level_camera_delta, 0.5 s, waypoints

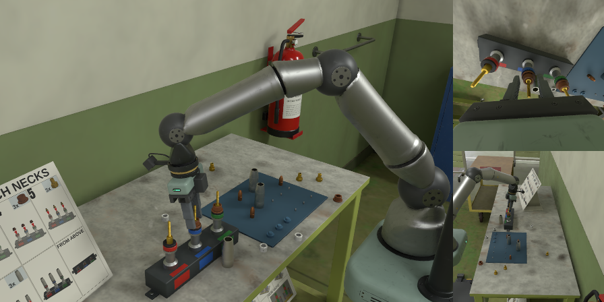R -63 576 862, 17 98 -5, 27 0 96, 36. Base. Camera 1525, 1 42 91, 100 -2 0

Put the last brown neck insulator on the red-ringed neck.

R506451504500501500500 B500500500
